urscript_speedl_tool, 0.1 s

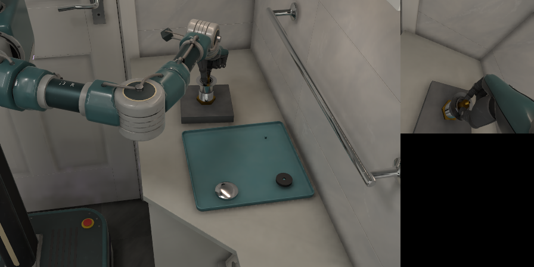R 27 762 1086, -1 100 0, 29 0 96, 6, tips 16 34 123, 16 63 125, 6 45 63, -10 43 56, -22 41 51. Base. Camera 879, 1 67 74, 100 -1 0

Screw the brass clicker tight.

speedl(in_tool([0.006, 0.001, 0.002, -0.01, 0.02, 1.76]), a=5)
rq_move(255)
set_thumb([0.000, 0.000, 0.000])
set_index([0.000, 0.000, 0.000])
set_middle([0.000, 0.000, 0.000])
set_ring([0.000, 0.000, 0.000])
set_little([0.000, 0.000, 0.000])
set_base([0.000, 0.000, 0.00])
